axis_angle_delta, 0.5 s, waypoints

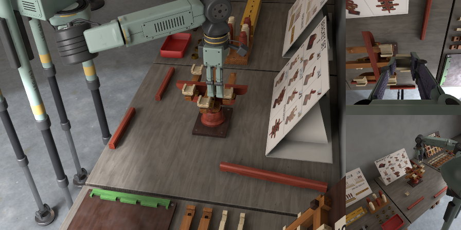R 743 10 222, 0 0 -100, 24 -97 0, 33. Base. Camera 1242 -910 939, -46 64 -61, 84 53 -8

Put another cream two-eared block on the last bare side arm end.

position: -2.3 11.8 -0.9; rotation: 0.13 0.01 0.99 2.2; gripper: 0.0
base: 0.0 0.0 0.0
